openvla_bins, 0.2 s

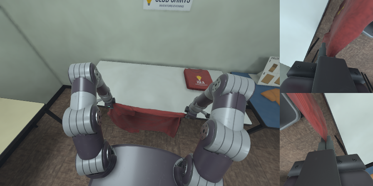R 364 176 790, 6 54 84, 41 -78 47, 6. L -230 112 844, -2 53 85, 17 84 -52, 8. Base. Camera 843, 0 -64 -76

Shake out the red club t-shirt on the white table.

128 128 128 128 128 128 11 128 128 128 128 128 128 16 143 128 128
